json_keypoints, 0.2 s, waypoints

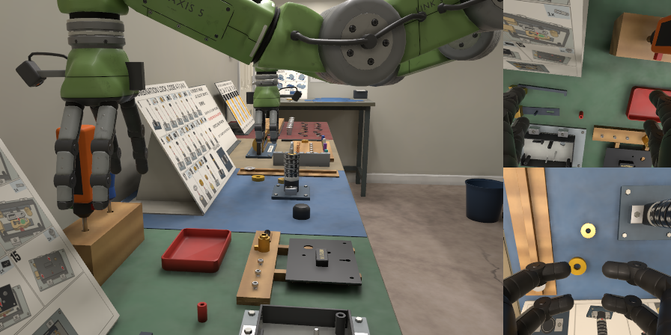R 539 -208 108, -2 0 -100, -48 88 1, 28, tips 19 -22 131, 18 22 131, -18 22 130, -18 -22 131. L 345 435 178, 0 0 -100, 54 -84 0, 126, tips 18 74 147, 18 -74 147, -18 -74 147, -18 74 147. Base. Camera -80 744 306, 56 -80 -23, -82 -58 -1
{"right": {"points": [541.8, -207.7, 227.6, 550.9, -228.7, 107.4, 527.6, -186.3, 107.9], "thumb": [18.9, -22.3, 130.9], "index": [18.4, 22.1, 130.8], "middle": [-18.4, 22.0, 130.5], "ring": [-18.4, -21.8, 130.8]}, "left": {"points": [345.1, 435.3, 297.7, 384.7, 373.9, 177.7, 305.3, 496.6, 177.8], "thumb": [18.4, 74.0, 146.6], "index": [18.4, -74.1, 146.5], "middle": [-18.4, -74.1, 146.5], "ring": [-18.4, 74.1, 146.5]}, "base": [0.0, 0.0, 0.000]}

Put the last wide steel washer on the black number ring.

{"right": {"points": [608.9, -247.3, 189.5, 619.3, -268.2, 69.4, 595.7, -226.0, 69.7], "index": [18.4, 21.5, 130.7], "middle": [-18.4, 21.7, 130.4], "ring": [-18.4, -21.6, 130.8]}, "left": {"points": [344.8, 435.5, 297.9, 383.6, 373.2, 178.1, 305.3, 496.6, 177.7]}, "base": [0.4, 0.4, 0.000]}
